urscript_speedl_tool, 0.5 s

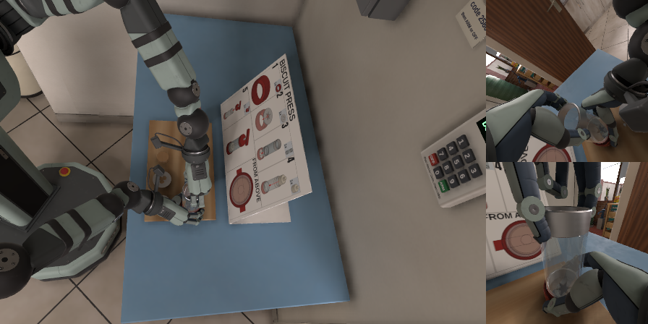R 39 892 296, 56 66 50, 67 -1 -74, 55, tips 14 1 105, 20 67 106, 5 69 105, -8 37 47. L 30 787 295, 0 100 1, -30 -1 95, 45, tips 20 -10 105, 19 -68 105, 4 -68 105, -9 -34 51. Base. Camera 917, 18 88 44, 98 -20 0

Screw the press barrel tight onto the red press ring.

speedl(in_tool([0.000, 0.000, 0.000, 0.00, 0.00, 0.00]), a=5) # right
rq_move(130) # right
set_thumb([0.000, 0.000, 0.000]) # right
set_index([0.000, 0.000, 0.000]) # right
set_middle([0.000, 0.000, 0.000]) # right
set_ring([0.000, 0.000, 0.000]) # right
speedl(in_tool([0.001, 0.000, 0.000, 0.00, 0.00, 0.18]), a=5) # left
rq_move(160) # left
set_thumb([-0.008, 0.001, 0.000]) # left
set_index([0.002, -0.001, 0.000]) # left
set_middle([0.000, -0.001, 0.002]) # left
set_ring([0.000, -0.001, -0.004]) # left
set_base([0.000, 0.000, 0.000])
